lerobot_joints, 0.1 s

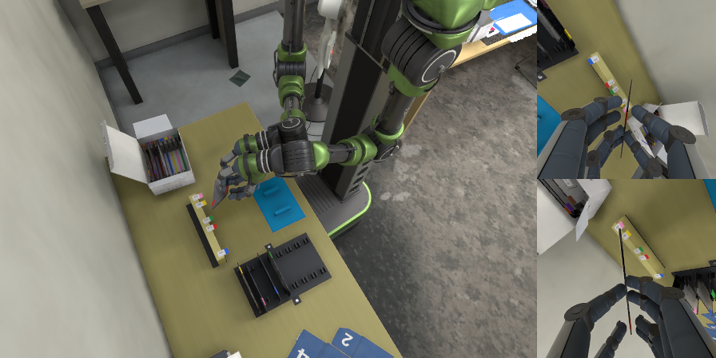R joints -55 5 108 -75 -85 -87, 506 69 1034, 71 2 -71, -55 64 -53, 0, tips 0 -8 144, 12 7 146, -12 7 146. L joints -4 -10 133 34 -56 134, 532 120 1067, 58 -16 -80, 55 -64 53, 13, tips 0 15 145, 12 -14 147, -12 -14 147. Torso joints 682. Base. Camera 673 537 1963, -25 -38 -89, -84 55 0
{"right_j1.pos": -55.5, "right_j2.pos": 5.3, "right_j3.pos": 107.9, "right_j4.pos": -75.4, "right_j5.pos": -85.2, "right_j6.pos": -86.5, "right_grip.pos": 0, "right_thumb_x.pos": 0.0, "right_thumb_y.pos": -7.6, "right_thumb_z.pos": 144.5, "right_index_x.pos": 11.5, "right_index_y.pos": 6.6, "right_index_z.pos": 145.8, "right_middle_x.pos": -11.5, "right_middle_y.pos": 6.5, "right_middle_z.pos": 146.4, "left_j1.pos": -4.3, "left_j2.pos": -9.5, "left_j3.pos": 133.3, "left_j4.pos": 34.3, "left_j5.pos": -56.5, "left_j6.pos": 133.6, "left_grip.pos": 10, "left_thumb_x.pos": 0.0, "left_thumb_y.pos": 15.4, "left_thumb_z.pos": 145.2, "left_index_x.pos": 11.5, "left_index_y.pos": -14.2, "left_index_z.pos": 146.5, "left_middle_x.pos": -11.5, "left_middle_y.pos": -14.4, "left_middle_z.pos": 146.8, "t1.pos": 682.4, "forward.pos": 0.0, "left.pos": 0.0, "turn_left.pos": 0.0}

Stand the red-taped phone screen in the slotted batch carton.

{"right_j1.pos": -54.6, "right_j2.pos": 3.7, "right_j3.pos": 109.9, "right_j4.pos": -75.0, "right_j5.pos": -84.5, "right_j6.pos": -87.1, "right_grip.pos": 0, "right_thumb_x.pos": 0.0, "right_thumb_y.pos": 7.4, "right_thumb_z.pos": 137.3, "right_index_x.pos": 11.5, "right_index_y.pos": -4.7, "right_index_z.pos": 140.5, "right_middle_x.pos": -11.5, "right_middle_y.pos": -6.9, "right_middle_z.pos": 139.9, "left_j1.pos": -3.9, "left_j2.pos": -10.0, "left_j3.pos": 136.4, "left_j4.pos": 33.9, "left_j5.pos": -59.7, "left_j6.pos": 132.0, "left_grip.pos": 10, "left_thumb_x.pos": 0.0, "left_thumb_y.pos": 15.5, "left_thumb_z.pos": 145.6, "left_index_x.pos": 11.5, "left_index_y.pos": -14.3, "left_index_z.pos": 146.8, "left_middle_x.pos": -11.5, "left_middle_y.pos": -14.8, "left_middle_z.pos": 147.0, "t1.pos": 682.4, "forward.pos": 0.0, "left.pos": -0.2, "turn_left.pos": 0.0}
